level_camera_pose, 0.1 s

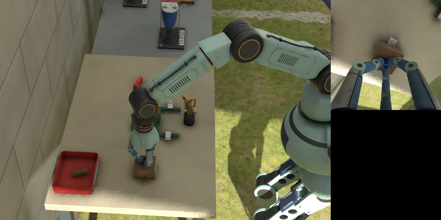R -49 1355 1217, 1 100 0, 99 -1 -14, 11, tips 0 -13 146, 12 7 146, -12 7 146. Base. Camera 2265, 1 68 73, 100 -1 0
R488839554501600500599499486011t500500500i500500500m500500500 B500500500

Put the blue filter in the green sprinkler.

R488835554501600500599499486000t500512494i485492491m515491491
